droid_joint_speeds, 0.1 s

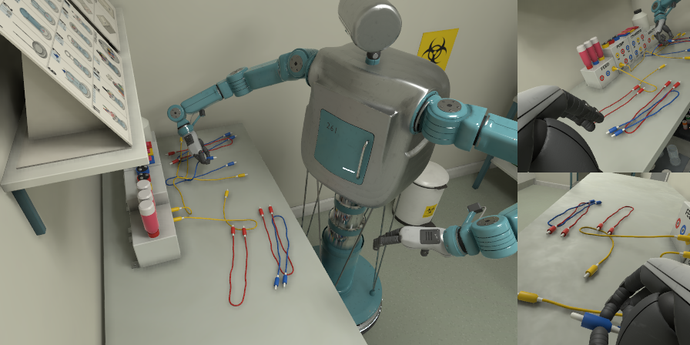R joints 21 62 -25 55 112 -89 -72, 310 -480 64, -44 27 -85, 60 80 -6, 3, tips 18 34 106, 18 57 108, 6 45 62. L joints 85 103 -95 122 133 -53 -48, 292 327 250, -18 -33 -93, -64 75 -15, 96, tips 15 12 123, 21 -106 124, 4 -106 125. Torso joints 373. Base. Camera 941 534 978, -51 -58 -64, -75 66 0

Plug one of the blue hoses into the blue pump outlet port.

[-0.02, 0.01, 0.01, 0.01, 0.01, 0.00, -0.01, 1.00, 0.000, 0.000, 0.000, 0.000, 0.000, 0.000, 0.000, 0.000, 0.000, 0.00, 0.01, 0.00, 0.02, 0.00, 0.00, 0.00, 0.00, 0.000, 0.000, 0.000, 0.000, 0.000, 0.000, 0.000, 0.000, 0.000, 0.000, 0.078, 0.159, 0.00]
